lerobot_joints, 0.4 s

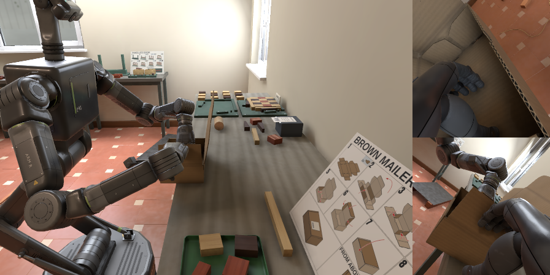R joints 29 35 -10 95 105 -88 -64, 430 -174 882, 0 52 -86, 0 86 52, 66, tips 15 4 124, 21 84 125, 4 87 125, -12 89 122, -28 92 108. L joints 42 24 -41 99 67 -81 -44, 442 44 797, 7 0 -100, 1 100 0, 66, tips 14 -7 125, 21 -87 125, 4 -89 125, -13 -89 122, -27 -89 109. Torso joints 253. Base. Camera 556 -932 1304, -2 92 -39, 100 1 -2
{"right_j1.pos": 29.2, "right_j2.pos": 35.2, "right_j3.pos": -10.1, "right_j4.pos": 94.9, "right_j5.pos": 104.7, "right_j6.pos": -88.0, "right_j7.pos": -64.5, "right_grip.pos": 68, "right_thumb_x.pos": 15.2, "right_thumb_y.pos": 4.4, "right_thumb_z.pos": 124.4, "right_index_x.pos": 20.6, "right_index_y.pos": 83.5, "right_index_z.pos": 125.3, "right_middle_x.pos": 4.0, "right_middle_y.pos": 86.5, "right_middle_z.pos": 125.3, "right_ring_x.pos": -12.3, "right_ring_y.pos": 89.4, "right_ring_z.pos": 121.6, "right_little_x.pos": -27.5, "right_little_y.pos": 92.3, "right_little_z.pos": 108.0, "left_j1.pos": 42.0, "left_j2.pos": 23.7, "left_j3.pos": -41.2, "left_j4.pos": 98.9, "left_j5.pos": 66.6, "left_j6.pos": -81.4, "left_j7.pos": -44.2, "left_grip.pos": 69, "left_thumb_x.pos": 14.4, "left_thumb_y.pos": -6.8, "left_thumb_z.pos": 124.8, "left_index_x.pos": 20.5, "left_index_y.pos": -86.8, "left_index_z.pos": 125.1, "left_middle_x.pos": 4.3, "left_middle_y.pos": -88.8, "left_middle_z.pos": 125.4, "left_ring_x.pos": -12.9, "left_ring_y.pos": -89.5, "left_ring_z.pos": 121.9, "left_little_x.pos": -26.8, "left_little_y.pos": -88.7, "left_little_z.pos": 109.2, "t1.pos": 252.7, "forward.pos": 0.0, "left.pos": 0.0, "turn_left.pos": 0.0}

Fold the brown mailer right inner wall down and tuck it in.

{"right_j1.pos": 30.6, "right_j2.pos": 30.6, "right_j3.pos": -13.3, "right_j4.pos": 95.6, "right_j5.pos": 101.7, "right_j6.pos": -84.5, "right_j7.pos": -62.4, "right_grip.pos": 37, "right_thumb_x.pos": 15.2, "right_thumb_y.pos": 21.6, "right_thumb_z.pos": 124.5, "right_index_x.pos": 20.6, "right_index_y.pos": 71.1, "right_index_z.pos": 125.4, "right_middle_x.pos": 4.2, "right_middle_y.pos": 73.5, "right_middle_z.pos": 125.3, "right_ring_x.pos": -12.3, "right_ring_y.pos": 69.7, "right_ring_z.pos": 121.7, "right_little_x.pos": -27.6, "right_little_y.pos": 73.3, "right_little_z.pos": 109.0, "left_j1.pos": 41.2, "left_j2.pos": 23.9, "left_j3.pos": -41.3, "left_j4.pos": 98.2, "left_j5.pos": 66.5, "left_j6.pos": -80.8, "left_j7.pos": -45.1, "left_grip.pos": 71, "left_thumb_x.pos": 15.1, "left_thumb_y.pos": -4.9, "left_thumb_z.pos": 124.9, "left_index_x.pos": 20.5, "left_index_y.pos": -88.3, "left_index_z.pos": 125.2, "left_middle_x.pos": 4.3, "left_middle_y.pos": -89.0, "left_middle_z.pos": 125.5, "left_ring_x.pos": -12.9, "left_ring_y.pos": -89.6, "left_ring_z.pos": 121.9, "left_little_x.pos": -27.4, "left_little_y.pos": -90.9, "left_little_z.pos": 108.5, "t1.pos": 252.2, "forward.pos": 0.1, "left.pos": 0.0, "turn_left.pos": 0.0}
